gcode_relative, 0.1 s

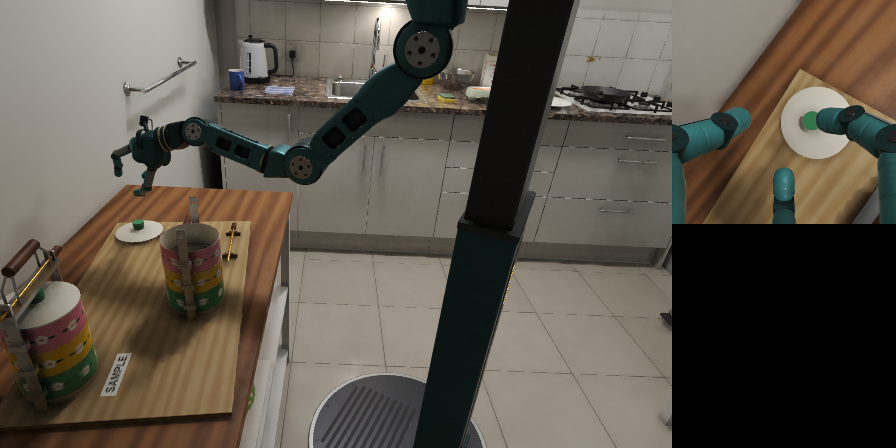R 738 174 184, 61 7 -79, -65 -54 -54, 58, tips 0 -38 153, 32 19 153, -32 19 152. Base. Camera -197 875 652, 40 -79 -48, -88 -47 5

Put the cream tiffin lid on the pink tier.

G91 G1 X0.2 Y0.1 Z-9.4 A0.0 B0.0 C0.0 S59.0
